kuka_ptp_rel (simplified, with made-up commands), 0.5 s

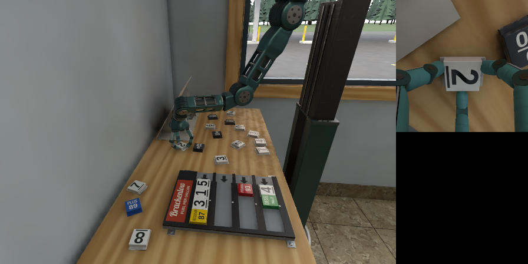R joints -19 22 69 -39 -84 -98, 514 74 21, 0 0 -100, -48 88 0, 52, tips 0 -35 153, 32 19 153, -26 15 152. Torso joints 812. Base. Camera 300 976 573, 12 -88 -47, -99 -13 -1

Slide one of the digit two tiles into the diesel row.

PTP_REL {A1 -0.71, A2 -1.74, A3 5.65, A4 -0.36, A5 -2.88, A6 -0.19}
GRIP(33.7)
SET_thumb({thumb_x 0.0, thumb_y 6.3, thumb_z -2.7})
SET_index({index_x -7.4, index_y -4.2, index_z -3.6})
SET_middle({middle_x 7.3, middle_y -3.5, middle_z -2.8})
